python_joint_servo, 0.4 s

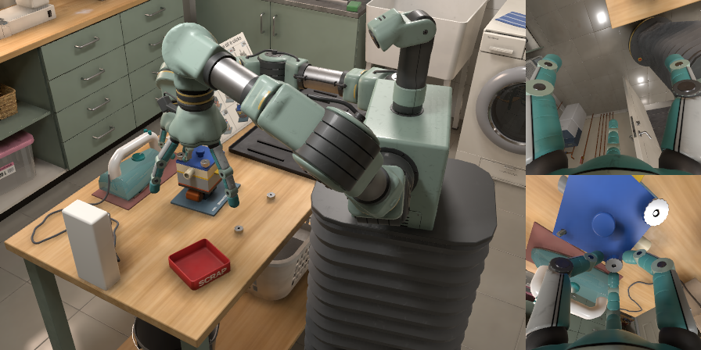R joints 87 20 -83 59 -133 115 97, 633 -160 161, 0 0 -100, 11 99 0, 32, tips 0 -24 147, 21 12 147, -20 12 147. L joints -7 133 32 102 -85 121 -102, 347 356 476, 0 0 -100, 0 -100 0, 142, tips 0 82 147, 71 -41 147, -71 -41 147. Torso joints 434. Base. Camera 12 1121 1060, 23 -79 -57, -96 -28 0
right.servo_j([1.523, 0.343, -1.455, 1.025, -2.325, 2.002, 1.691])
right.gripper.move(0.032)
right.move_thumb(0.000, -0.024, 0.147)
right.move_index(0.021, 0.012, 0.147)
right.move_middle(-0.020, 0.012, 0.147)
left.servo_j([-0.115, 2.317, 0.551, 1.775, -1.486, 2.116, -1.772])
left.gripper.move(0.142)
left.move_thumb(0.000, 0.082, 0.147)
left.move_index(0.071, -0.041, 0.147)
left.move_middle(-0.071, -0.041, 0.147)
torso.move(0.434)
base.move(0.000, 0.000, 0.000)

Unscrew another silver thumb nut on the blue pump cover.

right.servo_j([1.474, 0.335, -1.338, 1.024, -2.466, 2.091, 2.552])
right.gripper.move(0.008)
right.move_thumb(0.000, -0.017, 0.147)
right.move_index(0.016, 0.009, 0.147)
right.move_middle(-0.015, 0.009, 0.147)
